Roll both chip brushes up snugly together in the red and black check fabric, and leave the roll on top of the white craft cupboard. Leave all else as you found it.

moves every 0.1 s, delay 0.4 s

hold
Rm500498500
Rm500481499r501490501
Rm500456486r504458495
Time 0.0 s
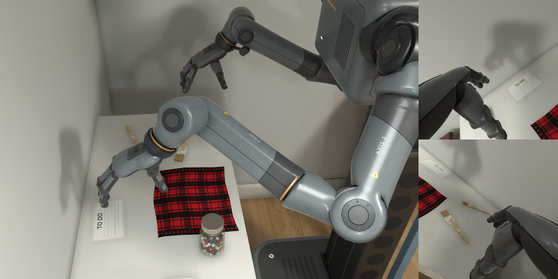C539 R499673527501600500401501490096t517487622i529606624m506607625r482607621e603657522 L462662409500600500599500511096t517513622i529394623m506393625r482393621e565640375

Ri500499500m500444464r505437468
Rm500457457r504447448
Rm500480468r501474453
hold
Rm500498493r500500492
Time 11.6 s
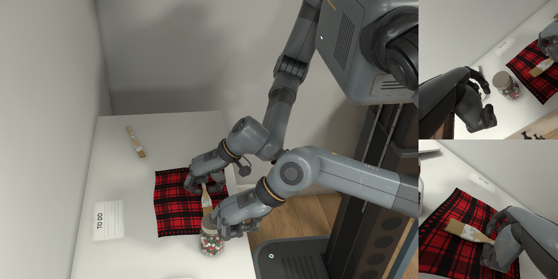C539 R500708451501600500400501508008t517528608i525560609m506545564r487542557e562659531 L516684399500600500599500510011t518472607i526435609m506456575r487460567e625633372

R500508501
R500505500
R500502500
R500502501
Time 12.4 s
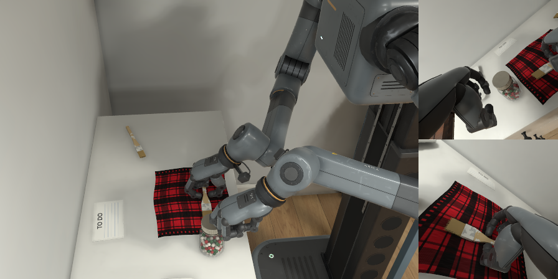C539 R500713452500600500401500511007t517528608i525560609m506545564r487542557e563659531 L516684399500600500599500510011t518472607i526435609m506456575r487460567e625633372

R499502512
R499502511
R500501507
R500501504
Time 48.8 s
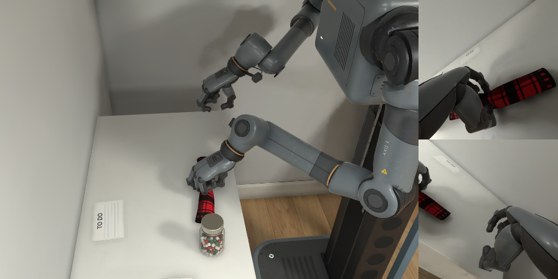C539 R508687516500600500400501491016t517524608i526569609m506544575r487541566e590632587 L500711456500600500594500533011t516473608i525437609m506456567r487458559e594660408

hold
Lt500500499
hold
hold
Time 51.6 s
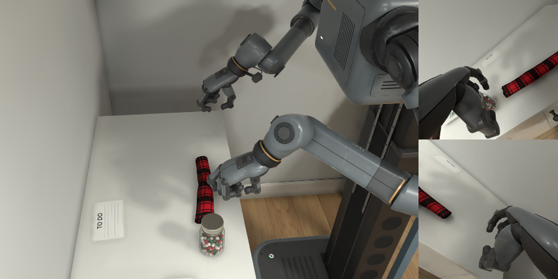C539 R508687516501600500400501491016t517524608i526569609m506544575r487541566e590632587 L516681425500600500600500509028t517484608i527423609m506456575r487460566e617644379

hold
hold
hold
hold
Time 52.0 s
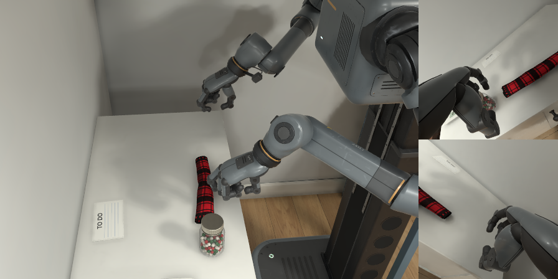C539 R508687516500600500400501491016t517524608i526569609m506544575r487541566e590632587 L516682425500600500600500509028t517484608i527423609m506456575r487460566e616644379

hold
hold
hold
hold
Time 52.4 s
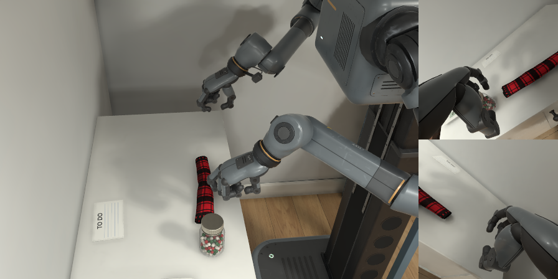C539 R508687516500600500400501491016t517524608i526569609m506544575r487541566e590632587 L516682425500600500600500509028t517484608i527423609m506456575r487460566e616644379

done
